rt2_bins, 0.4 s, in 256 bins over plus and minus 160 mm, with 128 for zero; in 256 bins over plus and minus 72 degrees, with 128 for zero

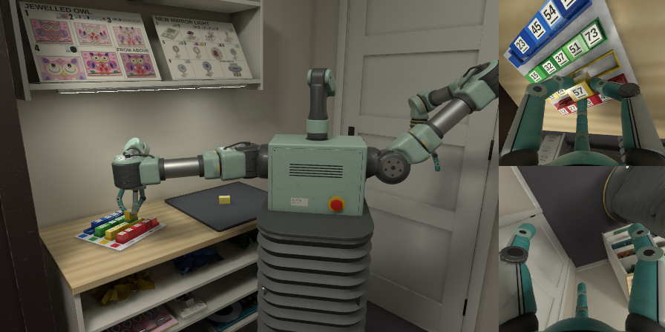R 347 -362 238, 0 0 -100, 0 100 0, 142, tips 0 -82 147, 71 41 147, -71 41 147. L 115 694 79, -11 13 -99, 93 -33 -15, 29, tips 0 22 146, 20 -11 146, -20 -11 147. Base. Camera -1050 -6 584, 95 19 -25, 20 -98 -1

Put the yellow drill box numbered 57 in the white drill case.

0 128 128 128 128 128 128 0 128 128 128 128 128 128 128 128 128 128 128 127 128 128 128 231 128 128 128 128 128 128 128 128 128 128 128 128
